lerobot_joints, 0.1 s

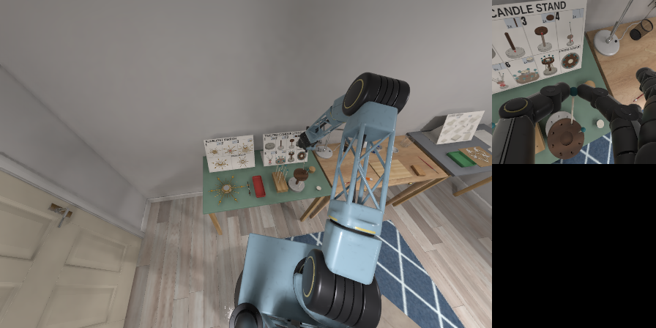R joints 8 55 10 99 51 -20 31, 903 -61 1154, 60 -19 -78, -8 -98 18, 8, tips 0 -17 175, 30 95 176, 0 14 178, -30 97 176. Torso joints 863. Base. Camera 13 218 2012, 60 11 -79, 18 -98 0
{"j1.pos": 8.1, "j2.pos": 55.2, "j3.pos": 9.8, "j4.pos": 98.8, "j5.pos": 51.1, "j6.pos": -20.1, "j7.pos": 30.7, "grip.pos": 5, "thumb_x.pos": 0.0, "thumb_y.pos": -17.2, "thumb_z.pos": 175.3, "index_x.pos": 30.3, "index_y.pos": 94.5, "index_z.pos": 176.4, "middle_x.pos": 0.0, "middle_y.pos": 13.6, "middle_z.pos": 177.6, "ring_x.pos": -30.3, "ring_y.pos": 97.4, "ring_z.pos": 175.6, "t1.pos": 863.2, "forward.pos": 0.0, "left.pos": 0.0, "turn_left.pos": 0.0}

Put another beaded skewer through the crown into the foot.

{"j1.pos": 9.4, "j2.pos": 56.0, "j3.pos": 11.1, "j4.pos": 99.4, "j5.pos": 48.9, "j6.pos": -21.4, "j7.pos": 31.9, "grip.pos": 0, "thumb_x.pos": 0.0, "thumb_y.pos": -5.6, "thumb_z.pos": 170.2, "index_x.pos": 30.3, "index_y.pos": 94.2, "index_z.pos": 176.6, "middle_x.pos": 0.0, "middle_y.pos": -6.3, "middle_z.pos": 168.7, "ring_x.pos": -30.3, "ring_y.pos": 97.0, "ring_z.pos": 175.8, "t1.pos": 863.2, "forward.pos": 0.0, "left.pos": 0.0, "turn_left.pos": 0.0}
